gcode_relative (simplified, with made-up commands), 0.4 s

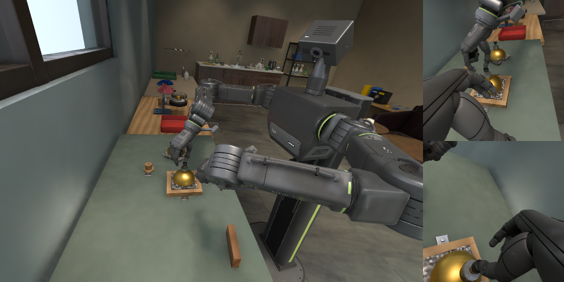R 534 -6 116, 2 2 -100, 86 50 3, 13, tips 13 22 103, 13 58 105, 6 37 62, -8 34 55, -18 33 50. L 457 156 157, -44 -23 -87, -46 89 0, 66, tips 13 0 104, 20 -79 105, 5 -79 106, -8 -34 55, -18 -33 50. Base. Camera 645 559 512, -32 -83 -46, -95 30 11

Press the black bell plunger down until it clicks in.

T1 G91 G1 X0.3 Y-0.1 Z-1.9 A0.0 B0.0 C0.0 S15.4
T1 M100 (thumb) 0.2 -1.3 1.2
T2 G91 G1 X0.4 Y-0.2 Z-0.2 A0.0 B0.0 C0.0 S66.2
